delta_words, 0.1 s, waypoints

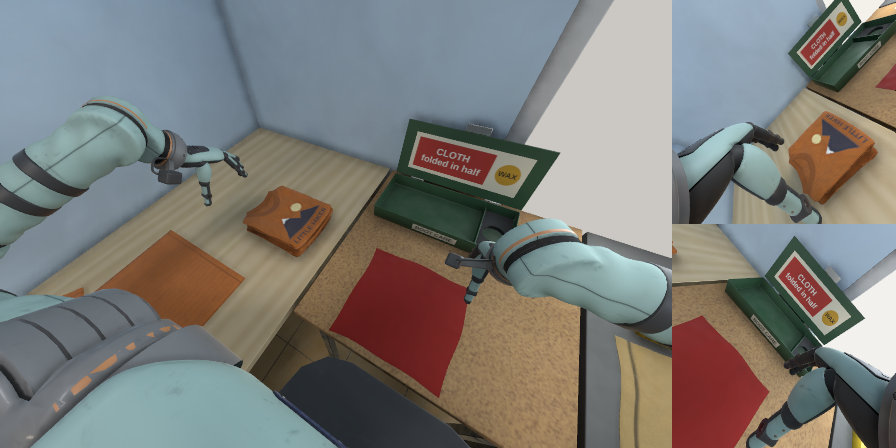R 230 439 207, -9 99 -12, 45 15 88, 81, tips 13 -10 103, 18 89 104, 3 90 105. L -256 340 382, 0 100 0, -51 0 -86, 81, tips 13 10 103, 18 -89 104, 3 -89 105. Base. Camera 583, -5 78 62, 100 6 0

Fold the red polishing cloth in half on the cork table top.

R right 4 down 4 near 12 tipnear 3 cw 4t500500500i500500500m500500500 L left 1 near 1 tipaway 0 B500500500
